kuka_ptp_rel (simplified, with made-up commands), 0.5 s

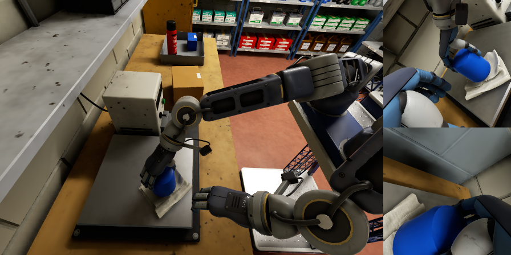R joints -40 72 -44 47 -106 -47 126, 861 220 139, 0 0 -100, 71 71 0, 67, tips 12 -1 104, 17 79 105, 3 79 106, -11 73 102. L joints 21 33 -13 105 -96 -42 62, 725 320 213, 17 -6 -98, -92 34 -18, 60, tips 13 -3 105, 18 -76 105, 3 -75 105, -11 -76 102. Torso joints 669. Camera 794 441 618, -3 -66 -75, -100 -2 5

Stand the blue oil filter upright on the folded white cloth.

R: PTP_REL {A1 1.33, A2 1.95, A3 -0.39, A4 -3.75, A5 -0.38, A6 -0.65, A7 1.83}
R: GRIP(52.6)
